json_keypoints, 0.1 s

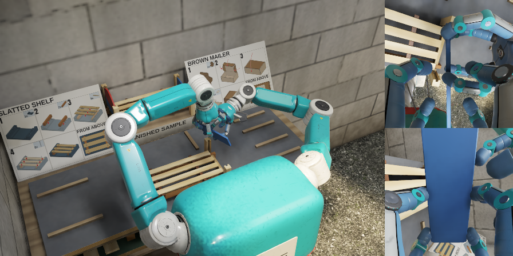R 399 -73 244, -28 92 -29, 75 39 53, 63, tips 0 -38 123, 39 0 123, 0 38 123, -38 0 123. L 368 -64 293, 15 -26 -95, 86 -45 25, 55, tips 0 34 124, 34 0 123, 0 -35 123, -35 0 123. Base. Camera -638 501 1293, 68 -33 -66, -45 -89 -2
{"right": {"points": [432.5, -183.2, 278.5, 368.5, -89.4, 221.8, 430.4, -56.9, 265.9], "thumb": [0.0, -37.8, 122.6], "index": [38.8, 0.0, 122.9], "middle": [0.0, 38.2, 122.8], "ring": [-38.3, 0.0, 122.8]}, "left": {"points": [350.2, -32.4, 407.5, 400.1, -80.4, 302.5, 335.3, -46.8, 283.5], "thumb": [0.0, 34.2, 123.6], "index": [34.4, 0.0, 123.3], "middle": [0.0, -34.6, 123.2], "ring": [-34.6, 0.0, 123.4]}, "base": [0.0, 0.0, 0.000]}

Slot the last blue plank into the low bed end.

{"right": {"points": [432.4, -183.4, 278.5, 374.0, -86.7, 225.8, 424.6, -60.1, 261.9], "thumb": [0.0, -26.7, 120.1], "index": [23.3, -1.0, 119.7], "middle": [-1.0, 22.2, 118.8], "ring": [-22.3, -1.0, 119.6]}, "left": {"points": [353.3, -37.8, 386.2, 403.2, -85.8, 281.1, 338.2, -52.1, 262.1], "thumb": [0.0, 34.3, 123.6], "index": [34.0, 0.0, 123.2], "middle": [0.0, -34.2, 123.1], "ring": [-34.6, 0.0, 123.3]}}
